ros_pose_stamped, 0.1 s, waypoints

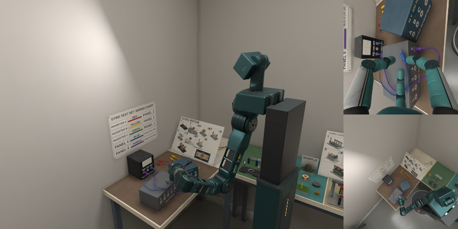R 339 277 144, 65 -34 -68, -61 32 -73, 29, tips 0 -23 153, 20 12 152, -20 11 152. Base. Camera -456 961 867, 72 -62 -31, -67 -75 -4
pose: {position: {x: 0.3386, y: 0.2771, z: 0.1439}, orientation: {x: -0.476, y: 0.785, z: -0.339, w: 0.207}}
gripper: {position: 0.0294}
thumb: {thumb_x: 0.0000, thumb_y: -0.0231, thumb_z: 0.1526}
index: {index_x: 0.0200, index_y: 0.0116, index_z: 0.1524}
middle: {middle_x: -0.0197, middle_y: 0.0114, middle_z: 0.1524}
base: {forward: 0.0000, left: 0.0000, turn_left: 0.000}

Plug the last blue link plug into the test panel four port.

pose: {position: {x: 0.3561, y: 0.2671, z: 0.1352}, orientation: {x: -0.476, y: 0.785, z: -0.339, w: 0.207}}
gripper: {position: 0.0291}
thumb: {thumb_x: 0.0000, thumb_y: -0.0222, thumb_z: 0.1520}
index: {index_x: 0.0203, index_y: 0.0115, index_z: 0.1525}
middle: {middle_x: -0.0194, middle_y: 0.0112, middle_z: 0.1522}
base: {forward: 0.0001, left: 0.0000, turn_left: 0.000}
